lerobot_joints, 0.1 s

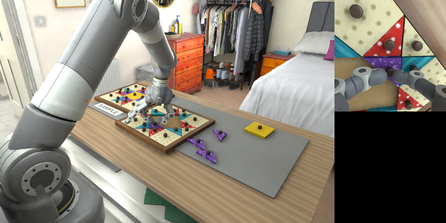R joints 7 35 28 97 -26 65 -127, 585 167 43, -10 12 -99, -65 75 16, 8, tips 0 -17 158, 30 114 165, 0 14 161, -30 115 165. Torso joints 799. Base. Camera -46 -461 533, 67 59 -44, 66 -75 -1
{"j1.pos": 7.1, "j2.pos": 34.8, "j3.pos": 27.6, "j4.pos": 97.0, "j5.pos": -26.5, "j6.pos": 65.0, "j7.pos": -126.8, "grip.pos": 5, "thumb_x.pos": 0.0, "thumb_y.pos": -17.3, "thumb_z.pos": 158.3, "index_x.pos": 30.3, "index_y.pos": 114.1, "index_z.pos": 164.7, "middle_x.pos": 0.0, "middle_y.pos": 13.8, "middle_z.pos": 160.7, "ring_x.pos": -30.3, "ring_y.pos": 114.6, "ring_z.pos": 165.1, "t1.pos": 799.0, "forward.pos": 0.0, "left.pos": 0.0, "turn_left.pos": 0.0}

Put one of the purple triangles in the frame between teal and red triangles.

{"j1.pos": 7.0, "j2.pos": 35.0, "j3.pos": 27.6, "j4.pos": 97.2, "j5.pos": -26.4, "j6.pos": 64.5, "j7.pos": -126.4, "grip.pos": 0, "thumb_x.pos": 0.0, "thumb_y.pos": -15.7, "thumb_z.pos": 157.4, "index_x.pos": 30.3, "index_y.pos": 113.8, "index_z.pos": 165.0, "middle_x.pos": 0.0, "middle_y.pos": 10.2, "middle_z.pos": 159.1, "ring_x.pos": -30.3, "ring_y.pos": 114.7, "ring_z.pos": 164.6, "t1.pos": 799.0, "forward.pos": 0.0, "left.pos": 0.0, "turn_left.pos": 0.0}
